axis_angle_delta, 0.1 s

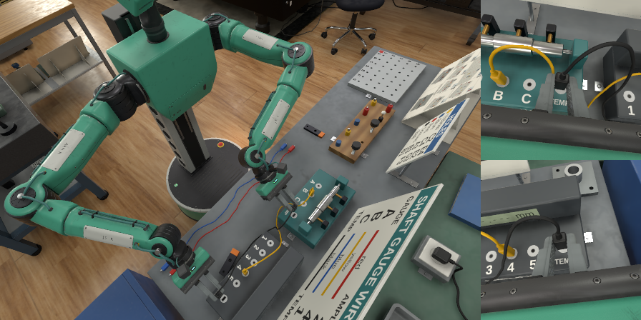R 717 -442 926, 77 0 -64, 2 -100 1, 17. L 720 -97 925, 77 0 -64, -3 -100 -4, 17. Base. Camera 903 -407 1726, -45 34 -82, 73 67 -11

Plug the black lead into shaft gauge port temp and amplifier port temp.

right position: 0.7 0.0 -0.4; rotation: 0.56 -0.65 -0.52 2.9; gripper: 0.0
left position: 0.7 -0.4 -0.3; rotation: -0.54 -0.66 0.52 2.9; gripper: 0.0
base: 0.0 0.0 0.0
